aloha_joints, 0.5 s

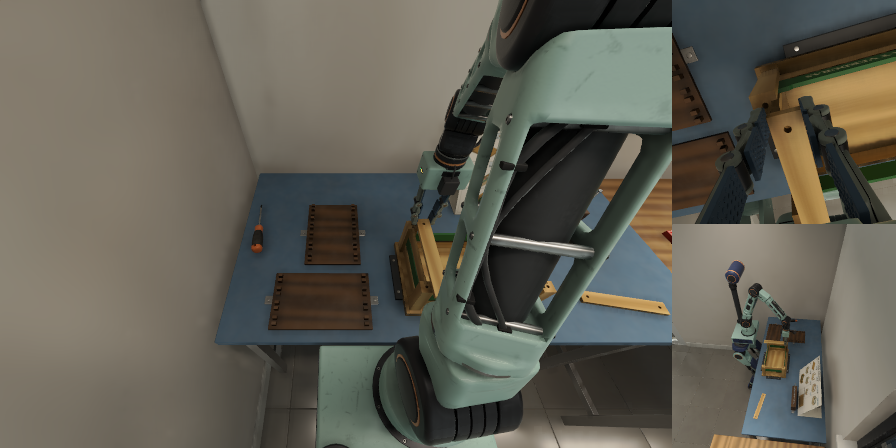R joints -8 15 -24 120 9 47 -22, 412 -94 175, -1 1 -100, 0 -100 -1, 33. Torso joints 368. Base. Head 0 53. Camera -5 135 688, 61 0 -79, 0 -100 0
[-0.133, 0.270, -0.423, 2.094, 0.154, 0.820, -0.381, 0.24, 0.368, 0.000, 0.000, 0.000, 0.000, 0.918]

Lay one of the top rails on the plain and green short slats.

[-0.164, 0.341, -0.412, 2.045, 0.197, 0.818, -0.363, 0.00, 0.368, 0.000, 0.000, 0.000, 0.002, 0.918]
